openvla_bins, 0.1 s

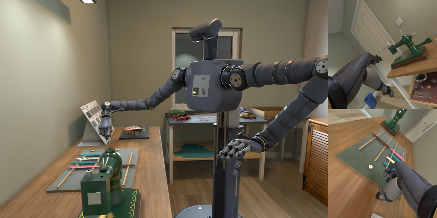R -343 188 1318, 5 99 16, 13 16 -98, 18, tips 17 24 107, 17 70 108, 6 43 74, -9 40 66, -22 40 59. L 225 195 724, -59 75 -28, 58 64 49, 96, tips 15 12 123, 21 -106 124, 4 -106 125, -13 -107 122, -28 -104 102. Base. Camera 459, -1 -99 -16

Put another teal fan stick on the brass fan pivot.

123 131 111 129 130 129 47 128 128 128 128 128 128 128 128 128 128 128 128 128 128 128 128 128 128 128 128 128 255 128 128 128 128 128 128 128 128 128 128 128 128 128 128 128 128 128 128
